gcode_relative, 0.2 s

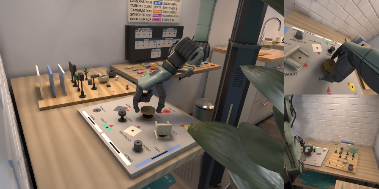R 230 481 56, 2 1 -100, 91 41 2, 42, tips 20 14 149, 20 97 150, 8 52 89, -13 48 79. Base. Camera 60 1111 397, 27 -88 -40, -95 -32 5

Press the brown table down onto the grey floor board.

G91 G1 X0.0 Y-0.1 Z7.0 A0.0 B0.0 C0.0 S41.5
